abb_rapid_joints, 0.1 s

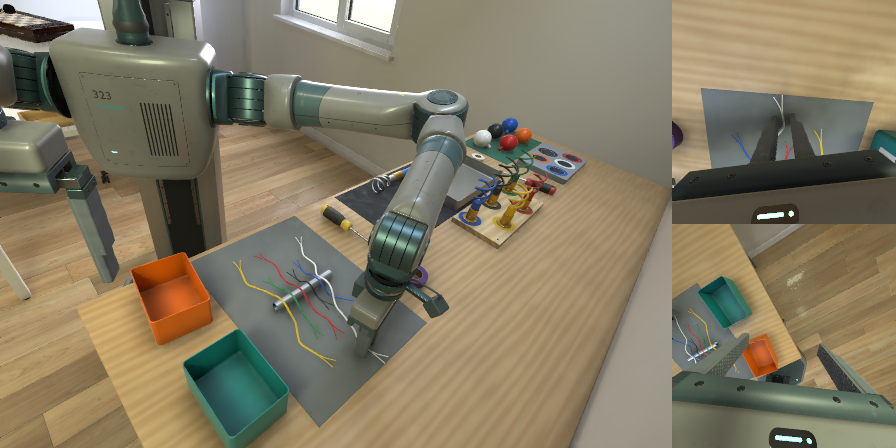R joints 117 8 -92 76 -65 97 -110, 602 39 263, 0 0 -100, 0 -100 0, 128. L joints 113 65 -122 102 97 -78 82, 563 469 14, 0 1 -100, 76 -65 -1, 22. Torso joints 563. Camera 904 290 581, -76 19 -62, 13 98 13
T_ROB_R: MoveAbsJ [116.6,7.7,-92.3,76.3,-64.7,97.3,-110.3], vmax, fine, tool0;
T_ROB_R: g_MoveTo 128.0;
T_ROB_L: MoveAbsJ [113.3,65.3,-121.7,101.6,96.9,-78.2,82.5], vmax, fine, tool0;
T_ROB_L: g_MoveTo 21.5;
Set_torso [563.0];

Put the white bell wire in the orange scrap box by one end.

T_ROB_R: MoveAbsJ [116.5,7.6,-92.4,76.1,-64.7,97.3,-110.4], vmax, fine, tool0;
T_ROB_L: MoveAbsJ [112.3,65.3,-121.8,101.6,96.4,-77.3,82.5], vmax, fine, tool0;
